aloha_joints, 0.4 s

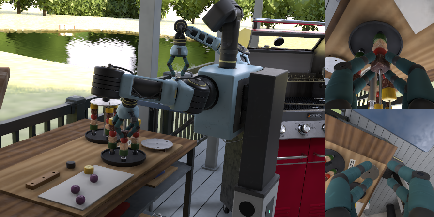R joints 123 68 -98 94 -75 112 -1, 442 -373 338, -1 0 -100, -88 -48 0, 27, tips 19 -22 131, 19 22 131, -19 22 131, -19 -22 131. L joints 105 51 -108 129 -99 63 130, 420 98 150, 26 -22 -94, 64 77 0, 15, tips 19 16 131, 19 -15 131, -19 -16 131, -19 17 131. Torso joints 743. Base. Camera -467 1403 639, 47 -85 -24, -87 -50 6
[1.838, 0.884, -1.891, 2.244, -1.735, 1.101, 2.273, 0.13, 0.019, 0.016, 0.131, 0.019, -0.015, 0.131, -0.019, -0.016, 0.131, -0.019, 0.017, 0.131, 2.152, 1.181, -1.707, 1.634, -1.315, 1.958, -0.012, 0.24, 0.019, -0.022, 0.131, 0.019, 0.022, 0.131, -0.019, 0.022, 0.131, -0.019, -0.022, 0.131, 0.743, 0.000, 0.000, 0.000]

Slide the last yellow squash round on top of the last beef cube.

[1.946, 0.986, -1.853, 2.335, -1.615, 1.172, 2.237, 0.17, 0.019, 0.017, 0.131, 0.019, -0.018, 0.131, -0.019, -0.017, 0.131, -0.019, 0.018, 0.131, 2.154, 1.180, -1.706, 1.635, -1.314, 1.960, -0.010, 0.24, 0.019, -0.022, 0.131, 0.019, 0.022, 0.131, -0.019, 0.022, 0.131, -0.019, -0.022, 0.131, 0.742, 0.000, 0.000, 0.000]
